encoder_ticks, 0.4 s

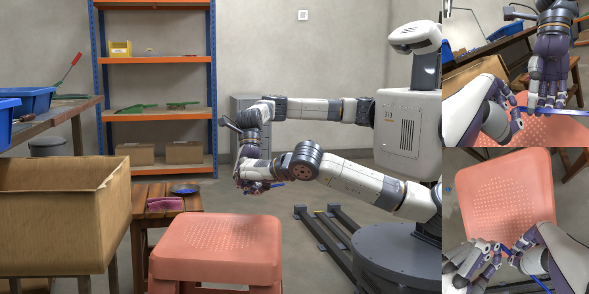R joints 93 28 -93 79 103 -58 123, 645 12 562, -2 91 -42, 37 -38 -84, 0, tips 15 41 125, 18 56 126, 3 53 124, -12 48 121, -28 51 109. L joints 61 26 -46 77 89 -52 -15, 672 25 561, 5 -53 -85, -63 64 -44, 0, tips 18 -38 105, 19 -56 107, 6 -43 73, -10 -40 65, -21 -39 59. Torso joints 215. Camera 1120 978 898, -36 -91 -20, -93 37 -1
3108,2362,991,2947,3218,1386,3449,0,15,41,125,18,56,126,3,53,124,-12,48,121,-28,51,109,2739,2345,1529,2928,3058,1451,1877,0,18,-38,105,19,-56,107,6,-43,73,-10,-40,65,-21,-39,59,215

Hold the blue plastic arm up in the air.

3108,2361,991,2946,3218,1386,3449,0,17,72,110,20,35,117,4,48,121,-12,46,120,-28,51,109,2741,2359,1510,2974,3001,1471,1909,0,17,-37,106,18,-57,108,6,-43,74,-10,-40,67,-22,-39,60,215
